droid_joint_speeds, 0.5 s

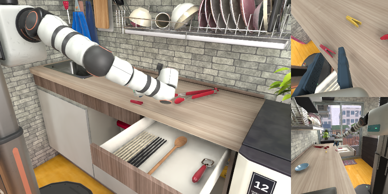R joints -27 73 66 -33 67 -112, 378 -393 932, 45 67 -59, 82 -57 -1, 39. Torso joints 811. Camera -341 -847 1291, 76 51 -41, 55 -83 0

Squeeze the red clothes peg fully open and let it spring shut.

[-0.04, -0.02, 0.01, 0.05, 0.02, -0.10, 0.59, 0.000]
